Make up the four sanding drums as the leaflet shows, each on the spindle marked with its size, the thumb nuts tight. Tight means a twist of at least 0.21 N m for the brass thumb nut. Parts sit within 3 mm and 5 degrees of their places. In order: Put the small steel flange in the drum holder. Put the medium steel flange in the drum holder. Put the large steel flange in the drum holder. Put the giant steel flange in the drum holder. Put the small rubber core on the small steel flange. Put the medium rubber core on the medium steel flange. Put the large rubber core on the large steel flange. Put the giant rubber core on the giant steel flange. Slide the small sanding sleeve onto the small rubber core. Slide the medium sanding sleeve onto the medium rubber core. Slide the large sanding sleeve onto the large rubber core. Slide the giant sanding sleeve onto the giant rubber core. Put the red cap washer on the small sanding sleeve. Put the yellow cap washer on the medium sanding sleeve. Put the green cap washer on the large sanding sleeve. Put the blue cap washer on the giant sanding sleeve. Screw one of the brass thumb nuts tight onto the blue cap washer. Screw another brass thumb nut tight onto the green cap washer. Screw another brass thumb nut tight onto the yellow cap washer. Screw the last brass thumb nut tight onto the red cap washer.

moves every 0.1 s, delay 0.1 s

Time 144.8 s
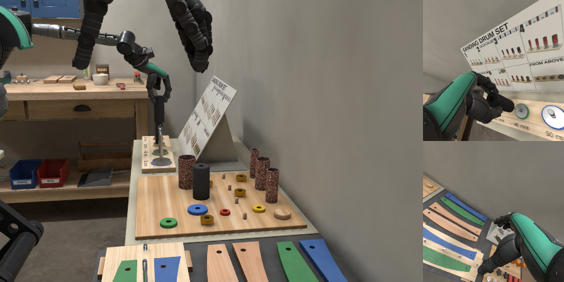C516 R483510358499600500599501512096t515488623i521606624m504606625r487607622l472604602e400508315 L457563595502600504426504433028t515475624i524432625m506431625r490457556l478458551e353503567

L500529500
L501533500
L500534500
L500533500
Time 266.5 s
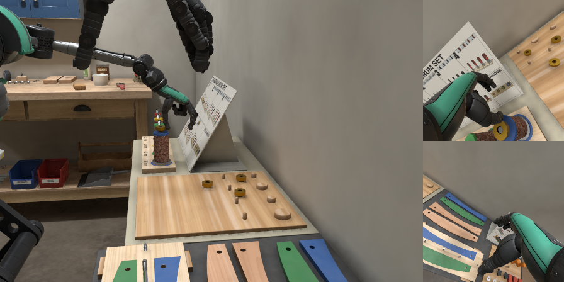C516 R483510358499600500599501512096t515488623i521606624m504606625r487607622l472604602e400508315 L475580570500600500402500481057t512486624i524414625m506414625r490460566l479461559e367514570

L484502500t504509500
L486501507t500510500
L488500512t496509500
L493501515t494508500
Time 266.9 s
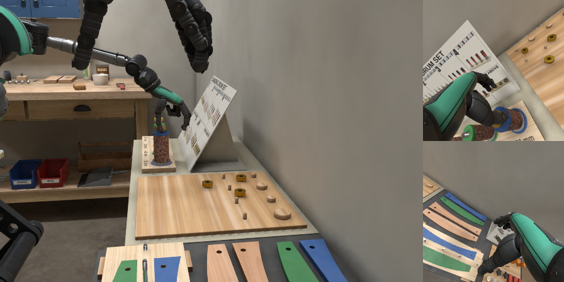C516 R483510357499600500599501512096t515488623i521606624m504606625r487607622l472604602e400508315 L470580568500600500402500480061t524490625i524414625m506414625r490460566l479461559e363511569

L497501518t489506499
L503501517t487500500
L509500514t486493500
L515500508t488489500
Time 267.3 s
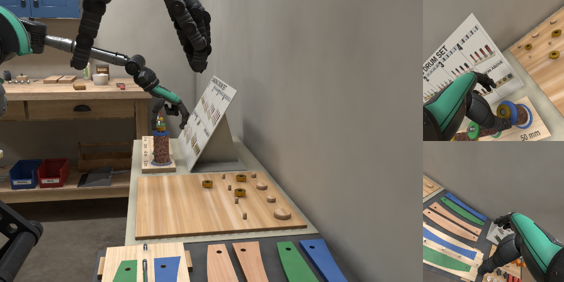C516 R482510357499600500599501512096t515488623i521606624m504606625r487607622l472604602e400508315 L468580573500600500402500480076t523505624i524414625m506414625r490460566l479461559e362510569

L517500502t494487500
L515500494t500489500
L510499489t503492501
L504499486t505495501
